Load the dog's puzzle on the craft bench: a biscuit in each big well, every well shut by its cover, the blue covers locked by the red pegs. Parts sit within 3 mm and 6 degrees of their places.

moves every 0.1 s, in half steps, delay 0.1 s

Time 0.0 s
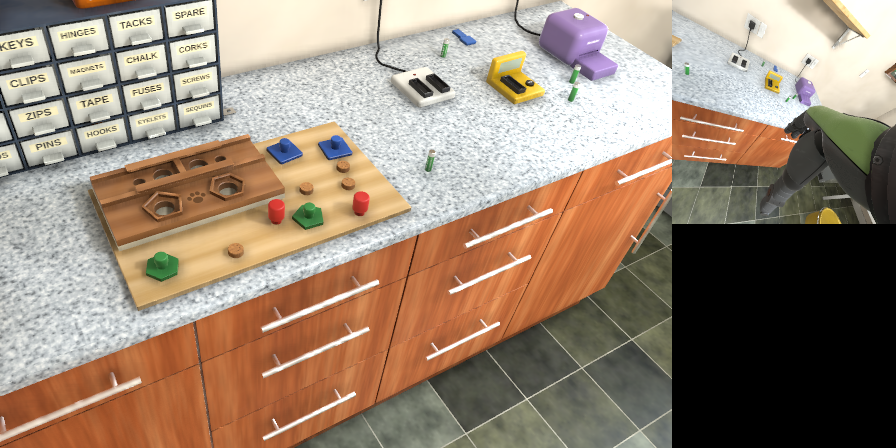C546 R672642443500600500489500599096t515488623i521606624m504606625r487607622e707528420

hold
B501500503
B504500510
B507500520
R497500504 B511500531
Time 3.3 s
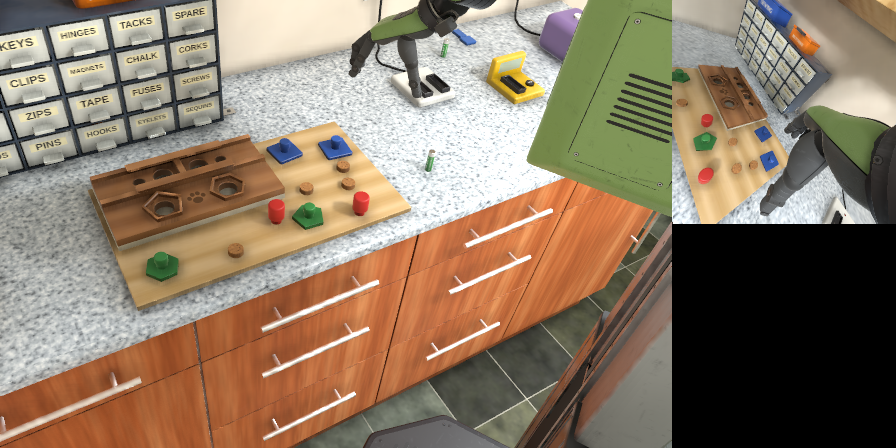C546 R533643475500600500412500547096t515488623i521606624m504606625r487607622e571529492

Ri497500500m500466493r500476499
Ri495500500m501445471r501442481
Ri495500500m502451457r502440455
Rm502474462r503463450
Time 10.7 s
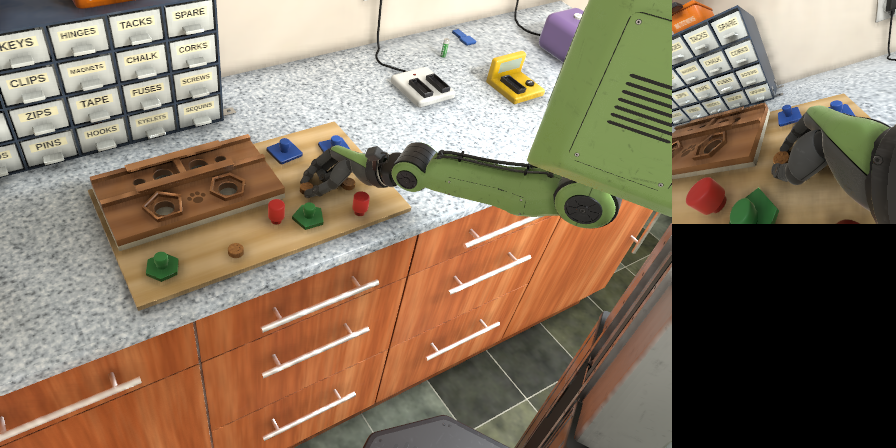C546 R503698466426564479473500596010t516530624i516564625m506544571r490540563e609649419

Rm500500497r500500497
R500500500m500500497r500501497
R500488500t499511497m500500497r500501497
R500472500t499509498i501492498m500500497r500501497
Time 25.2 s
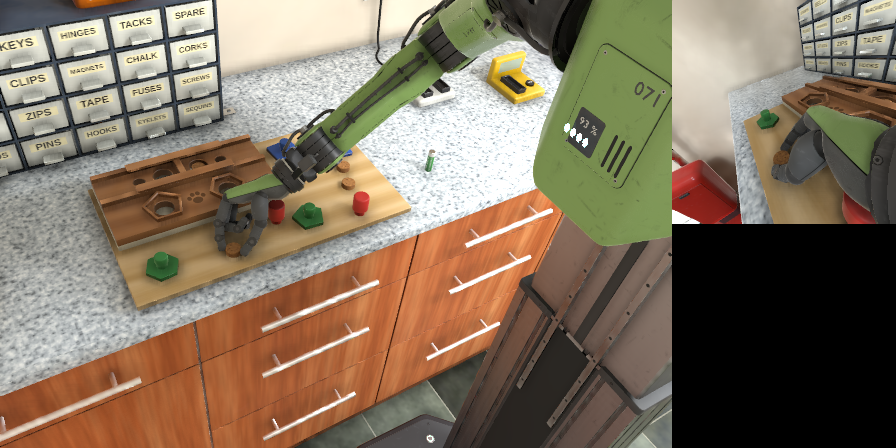C546 R473698425484569429402500522013t516528624i516568626m506543574r490540566e556617469

Rt500512497
Rt499512497m500500497r500500497
Rm500500497r500500497
Rm500500497
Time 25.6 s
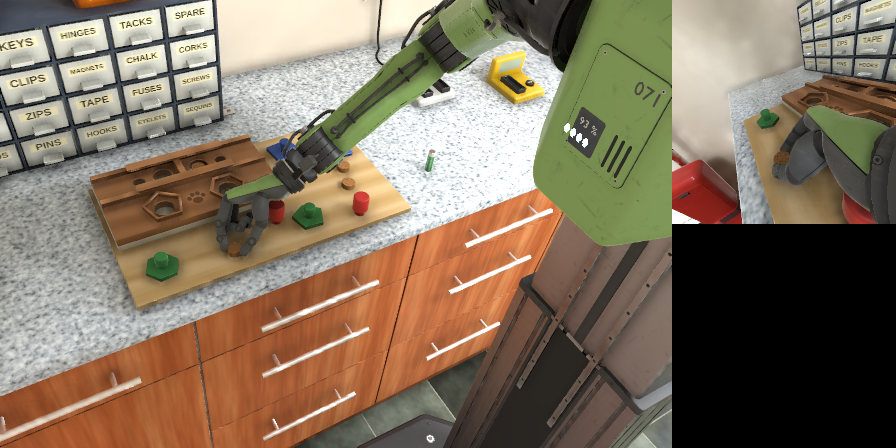C546 R473698424484569429402500522009t516531624i515564625m506544570r490540561e556617469

Rm500500497r500500497
R504500503
R504490503500496500500t500509498m500500497r500501497
R502474502500490500500
R493454503500482500500t500507498i501492498m500500497
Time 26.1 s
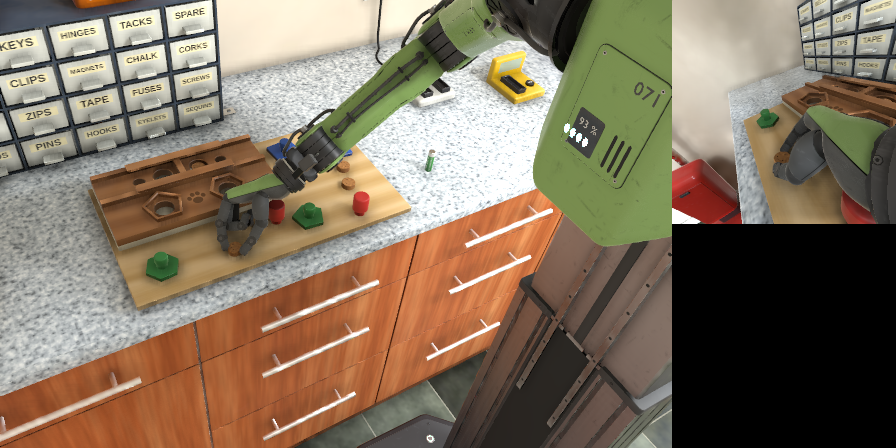C546 R474697425485569429402500521007t516531624i515563625m506544567r490540558e556616470

R484442509500478500500t500504499i501496499m500501498r500501499
R464442528500482498500t500503500i501497500m500501500r500501500
R447450547502490498500t500503499m500500502r500501501
R433462565503504496500r500500502
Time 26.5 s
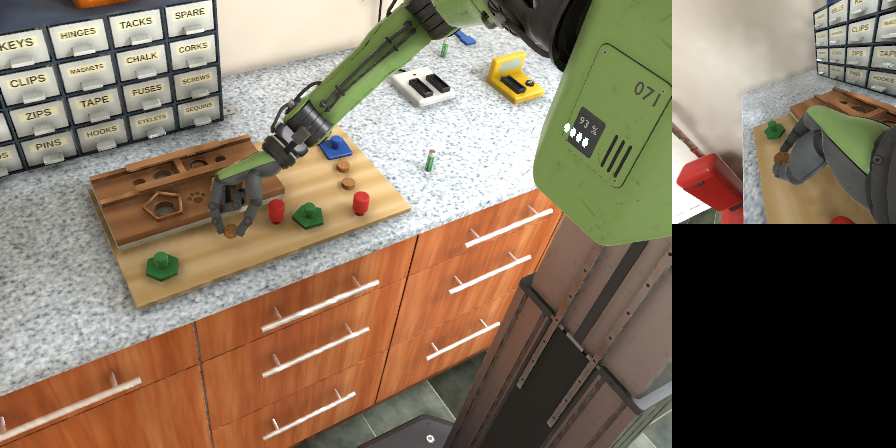C546 R471687427494569428400500508009t516531624i516564625m506544564r490542557e548605476

R428476572503518496500t500505499i500495499m500500502
R430488575500528498500
R432494573500534500500t500506499i500494498
R435498568500538502500t501505499
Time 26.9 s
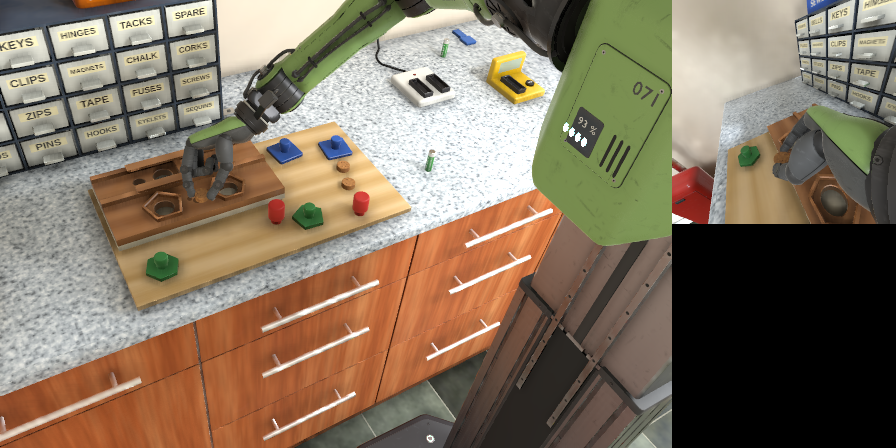C546 R456681442489571430402502517009t515531624i515564625m506544566r490542559e539599477

R438502562499538504500t501506498i501493498
R443506557499538504500t501507498i501492498m500500499r500500499
R448506554499538504500t500509498i501491498m500501498r500501498
R458512543502536502500t501510498i502490498m500501497
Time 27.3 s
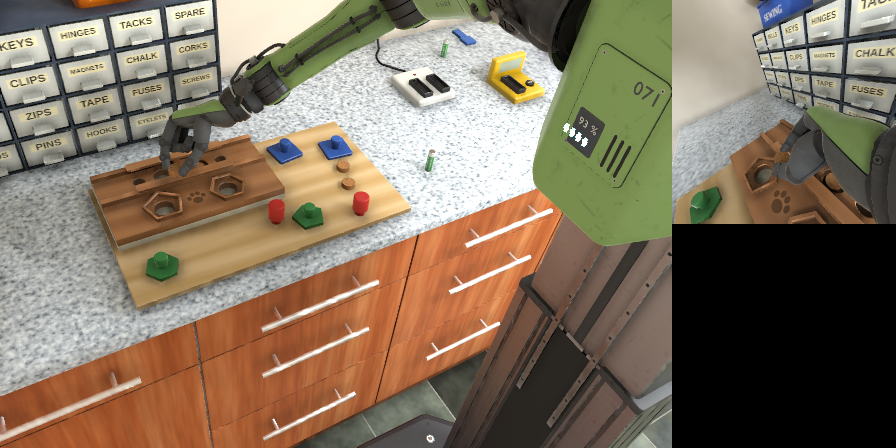C546 R443681456470570435409501542008t516531624i515564625m506544566r490542558e537604474

R466518532502532502500t501511497i502489497
R481522517500522500500t501509497i502490497
R491520506500514500500t500506498i500494498
R498514502500508500500t500504499i500496499m500499501r500500501
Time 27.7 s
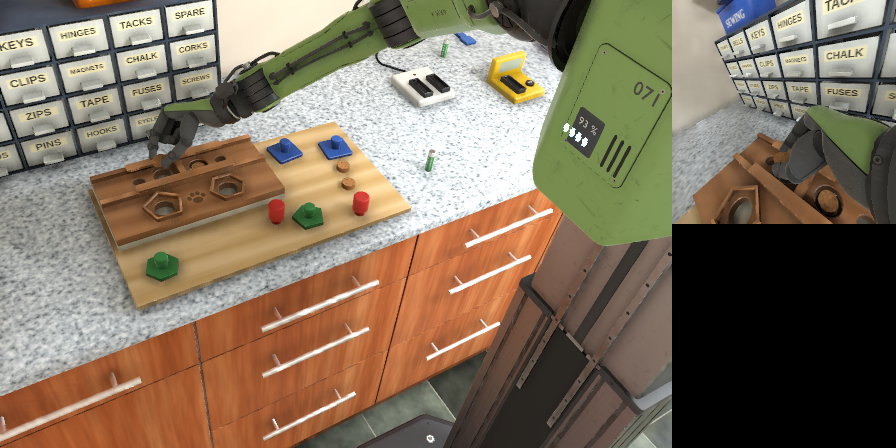C546 R435684463456569443421500561008t516532624i516563625m506545563r490543557e536610470

R498508498500504500500m500499502
Rm500499503r500499502
hold
hold
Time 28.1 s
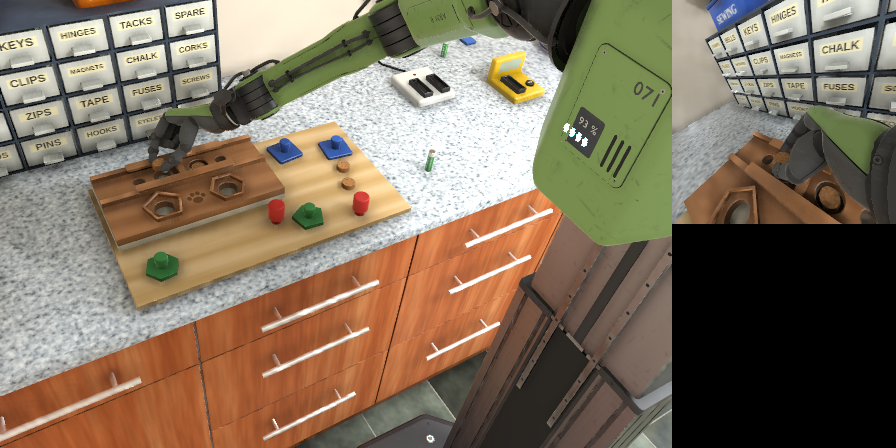C546 R435686463454569445423500564008t516531624i515564625m507544565r490542558e536612469

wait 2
R504504501
R506508501
R504508499
R502504498t500504499i500496499
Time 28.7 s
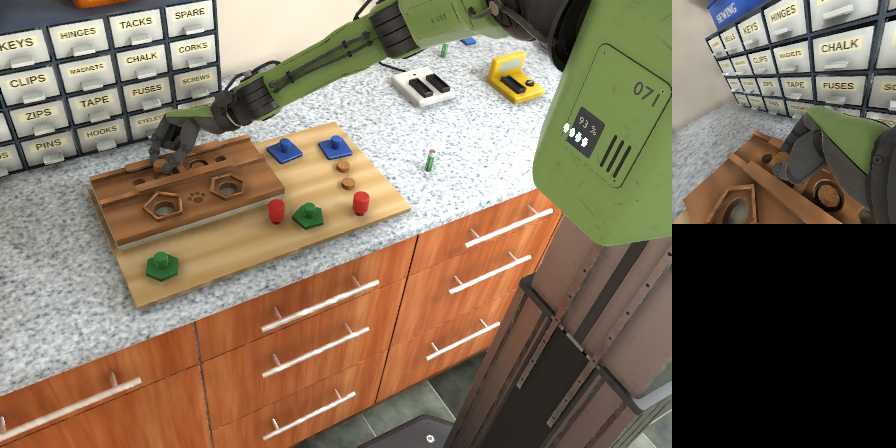C546 R435687463454569444423500564008t516531624i515564625m507544566r490542559e536613468

Rt500501500i500499500
Rt500499500i500501500
Rt500498500i500502500
Rt500497500i500503500
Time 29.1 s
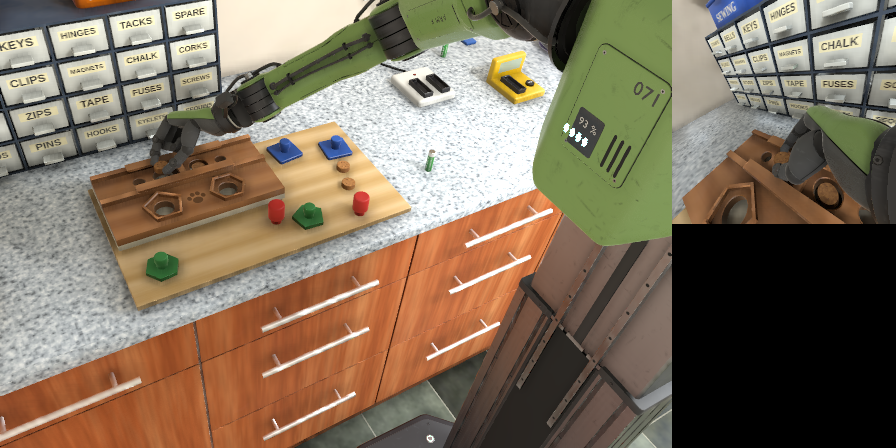C546 R436687463454569445423500564010t516530624i515565626m507544566r490542559e536613468

R500500500t500496500i500504500
Rt500494500i500505500m500499503r500499503
Rt500495500m500498504r500499505
Rt500494500i500503500m500498504r500499505
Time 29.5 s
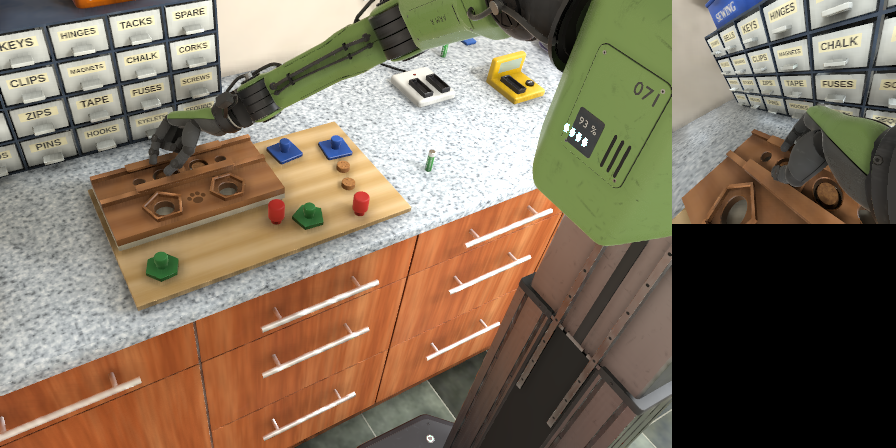C546 R436687463454569445423500564015t516526624i515569625m507543568r490541560e536613468

Ri499503500m500501505r500499504
Rt499494501i499503500
Ri499503500
R502500500t500499500r500500501
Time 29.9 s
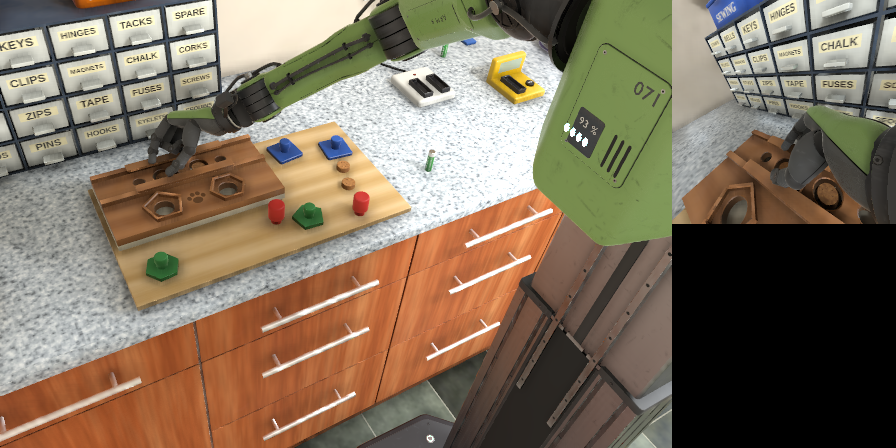C546 R436687463454569445423500564021t515522624i515571625m507543573r490540565e536613468

R503490505502496498500t499500500
R506476503502490498500i500501500
R511464486500478498500i500499500
R519462461498470498500t500501500
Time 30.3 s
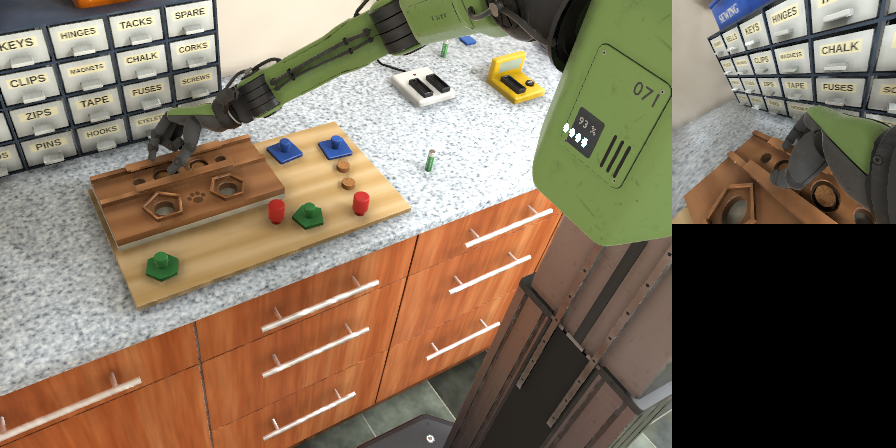C546 R436685464456570444421500561023t515521624i515573625m507544574r490540566e536610470

R529470430498468498500
R535482407498468498500
R537492397498472498500
R537496395496478499500
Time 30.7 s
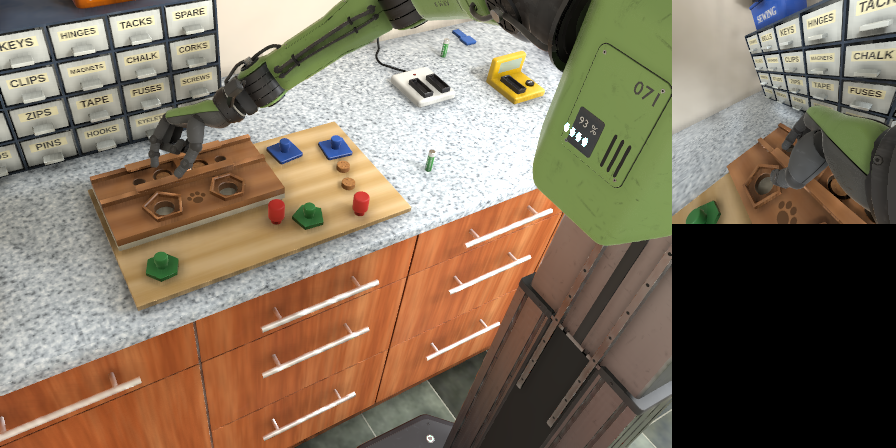C546 R442679451470570435410502543022t515522624i515573625m507544574r490540566e536603475

R538500393495484503500
R540502393497488504500
R537500395497492506500
R537500395495494505500
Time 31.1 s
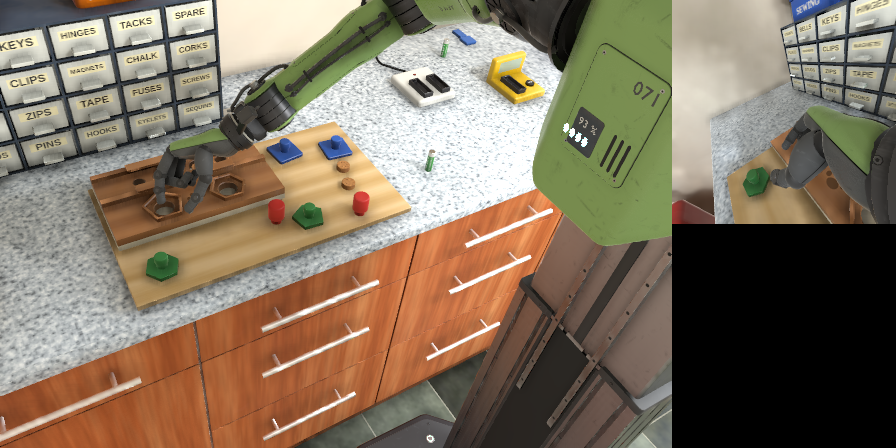C546 R450679429478569431405501532022t515522624i515573625m507544574r490540566e540606474

R539500395495496505500
R540498393495500505500
R540498393495502503500
R540498393495504503500
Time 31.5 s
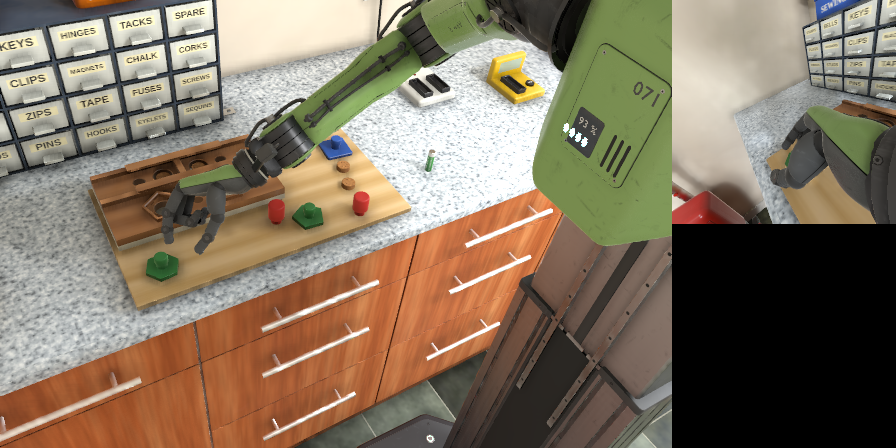C546 R458679407476566428405498530022t515522624i515573625m507544574r490540566e549617468

R539500395498504502500
R539500395498504500500
R541498396498504498500
R539498395499502496500
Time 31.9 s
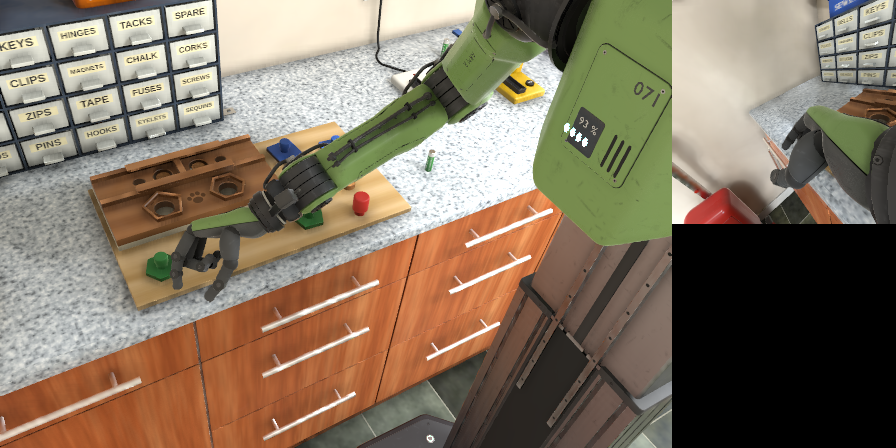C546 R465679385473564428406497533022t515522624i515573625m507544574r490540566e560633452

R535498409
R530500424500498498500
R523500451500498498500
R513500474
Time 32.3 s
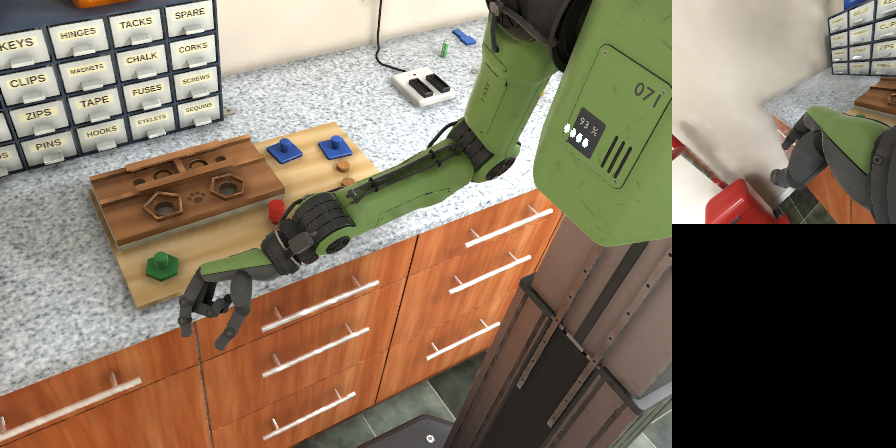C546 R471679365474564428406500534022t515522624i515573625m507544574r490540566e569643432

R508500491500498500500
hold
hold
R500500500500500500500
